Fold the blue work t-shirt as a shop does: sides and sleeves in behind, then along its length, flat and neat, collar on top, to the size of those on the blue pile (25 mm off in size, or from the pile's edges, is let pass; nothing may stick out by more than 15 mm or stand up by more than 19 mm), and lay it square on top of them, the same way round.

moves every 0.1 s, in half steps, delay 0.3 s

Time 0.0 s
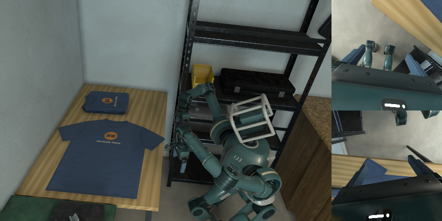C534 R549754592499600500528500404110e592715651 L541756511500600500473500596110e584712450

hold
R500496500 L500496500
R500488500e500488500 L500488500e500488500
R500476500e500474500 L500476500e500474500
R500464500e500462500 L500464500e500462500
R500454500e500456500 L500454500e502456501
R500446500e501452498 L500446500e500454503
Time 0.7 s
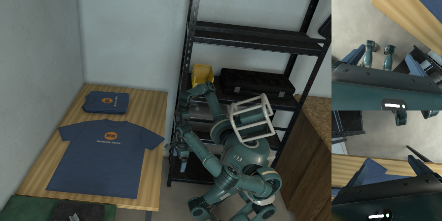C534 R549751592499600500528500404110e592713650 L541753511500600500473500596110e584709450

R500448500e501452498 L500448500e500454503
R500454500e500456500 L500454500e500456500
R500458500e500458500 L500458500e500458500
R500458500e500458500 L500460500e500460500
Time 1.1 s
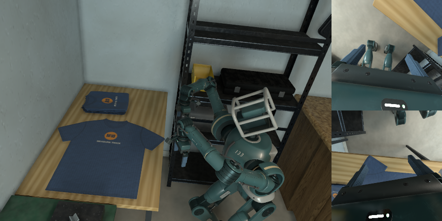C534 R549741592499600500528500404110e593703650 L541743511500600500473500596110e584700450

R500460500e500458500 L500460500e500460500
R500460500e500460500 L500460500e500458500
R500460500e500460500 L500460500e500458500
R500458500e500458500 L500458500e500458500
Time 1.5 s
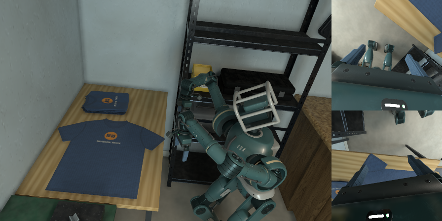C534 R549731592499600500528500404110e593694650 L541733511500600500473500596110e584691450

R500460500e500458500 L500460500e498460499
R500460500e500458500 L500458500e500458500
R500460500e500460500 L500460500e500458500
R500460500e500460500 L500460500e500460500
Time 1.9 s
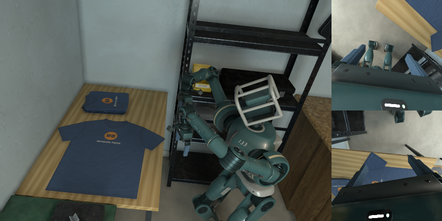C534 R549722592499600500528500404110e593685650 L541724511500600500473500596110e584682450

R500462500e500460500 L500462500e498460499
R500466500e499462502 L500466500e498460499
R500476500e497472503 L500478500e498468496
L500490500
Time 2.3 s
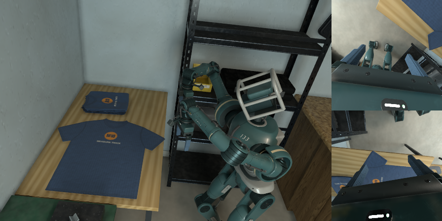C534 R549715592499600500528500404110e593677650 L541716511500600500473500596110e584673450

hold
hold
hold
hold
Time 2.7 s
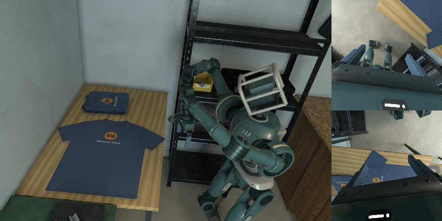C534 R549712592499600500528500404110e592673651 L541714511500600500473500596110e584669450

hold
R499498502500502500500
R498500506499506502500 L500500500
R495502512497512500500
R493504518494520500500e509516511
R488506524492526501500e514522515
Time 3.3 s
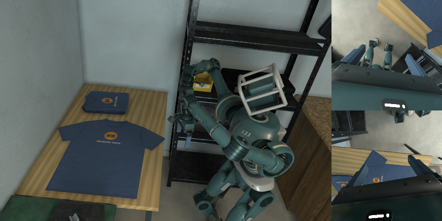C534 R548712592499600500526500403110e592674651 L541713511500600500473500596110e584669450

R487510528490532499500e514530517
R484514531489538498500e511538520
R483518533489542498500e509546521
R481524531487544497500e509552521
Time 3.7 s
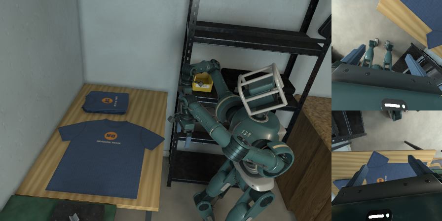C534 R547713596498600495511495401110e595679654 L542714511500600500473500596110e584670450

R478530529487546494500e501556517
R476534522485546493500e494562513
R474540515485546490500e487566510
R472542505486546485500e478564505
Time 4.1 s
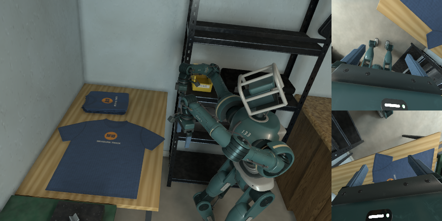C534 R543717602498599486480486403110e596689658 L542714511500600500473500596110e584669450

R470546495487544484500e467560498
R468548485490542484500e462560492
R467544474495538485500e452556485 Le499500502
R466540463499534483500e444546479
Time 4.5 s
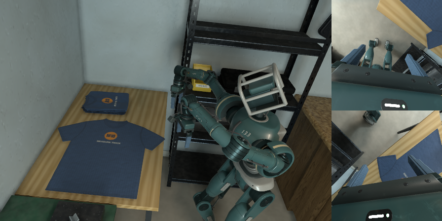C534 R537726605500597475448479417110e592703659 L542713511500600500473500596110e584669450

R464536453503532484500e437534472
R465534449507530485500e439526469
R466524450509526489500e441518465
R468518449512524492500e439506461
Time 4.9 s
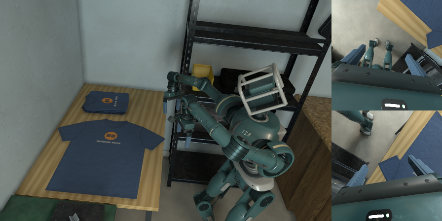C534 R529736597506596472423486437110e580713655 L542713511500600500473500596110e584669450

R469514450515524495500e443494462
R472508452518522497500e449484464
R474502459518520500500e452482461
R477498465517518502500e459478465
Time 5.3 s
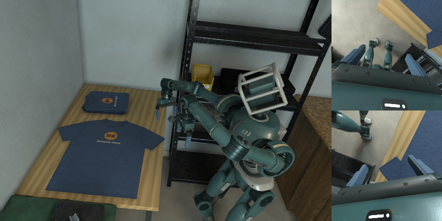C534 R523740587508597478414495450110e568715646 L542714511500600500473500596110e584669450

R479498472516516503500e466478469
R480496477516514506500e472478474
R484494481513512506500e477480478
R488494487510510506500e486482483 Le502500501
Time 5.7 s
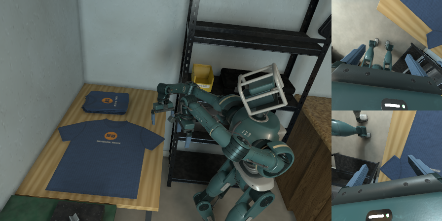C534 R517740579505599490407501463110e559710639 L541713511500600500473500596110e584669450

R492496491507508504500e491488489
R495498496e494494492
R497498497502502501500e498496499
hold
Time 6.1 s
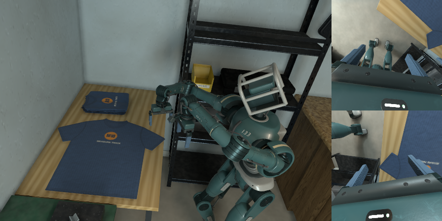C534 R514739575501600499404500471110e555707635 L541714511500600500473500596110e584669450

hold
hold
L501500496502506504500
L502500491505512507495
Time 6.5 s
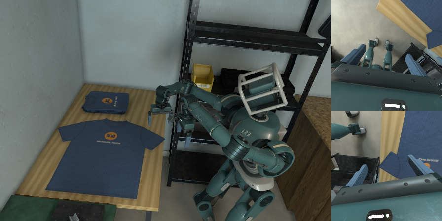C534 R514739575500600500404500473110e555706634 L542713511500600500473500596110e584669450

L503500487506518508500
L503498484508522512497
L504498483508526515500
L506500481510530516496
